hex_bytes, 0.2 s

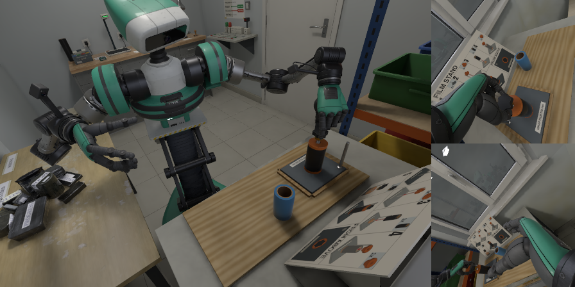R -227 247 383, 97 12 20, 17 24 -96, 96, tips 15 -12 123, 21 106 124, 4 106 125, -13 107 122, -28 104 102. L 278 397 538, 0 100 1, 19 -1 98, 23, tips 14 -20 124, 15 -71 126, 6 -45 62, -10 -43 56, -22 -42 51. Camera 591, -8 60 80, 99 13 0

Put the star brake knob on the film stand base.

8008008008008008000008008008008008008008008008008008008008008008007FD7FD82B800800800EAB800800800800800800800800800800800800800800800
